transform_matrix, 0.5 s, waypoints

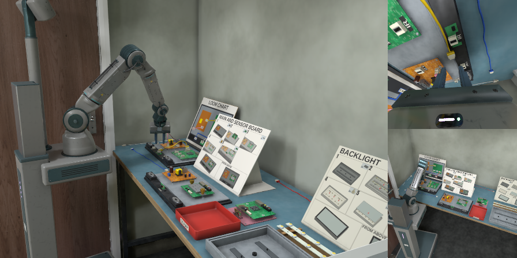R 540 102 893, 16 35 -92, -91 42 1, 30. Base. Camera -392 -1655 1431, 54 81 -23, 83 -55 0
matrix: -0.391 -0.906 0.159 0.540 -0.835 0.422 0.353 0.102 -0.387 0.005 -0.922 0.893; gripper: 0.030
base: 0.000 0.000 0.000

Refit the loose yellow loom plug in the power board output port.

matrix: -0.342 -0.910 0.236 0.531 -0.769 0.415 0.486 0.096 -0.540 -0.015 -0.842 0.894; gripper: 0.046
